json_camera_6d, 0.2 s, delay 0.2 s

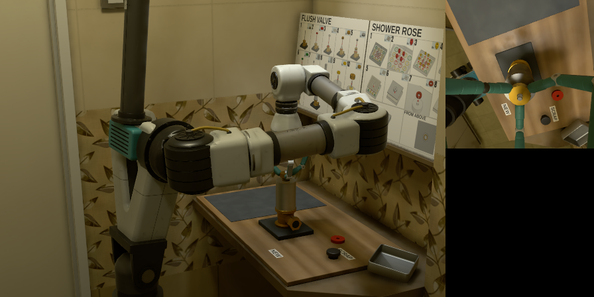R 174 97 1747, 2 96 27, 89 11 -44, 26, tips 0 -19 167, 17 10 167, -17 10 167. Camera 727, -2 -96 -27
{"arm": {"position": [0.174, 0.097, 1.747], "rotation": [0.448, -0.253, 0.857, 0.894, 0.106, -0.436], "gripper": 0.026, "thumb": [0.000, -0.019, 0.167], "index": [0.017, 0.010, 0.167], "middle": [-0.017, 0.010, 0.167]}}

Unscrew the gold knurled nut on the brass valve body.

{"arm": {"position": [0.175, 0.096, 1.746], "rotation": [-0.561, -0.217, 0.799, 0.827, -0.168, 0.536], "gripper": 0.011, "thumb": [0.000, -0.012, 0.163], "index": [0.008, 0.005, 0.162], "middle": [-0.008, 0.005, 0.162]}}
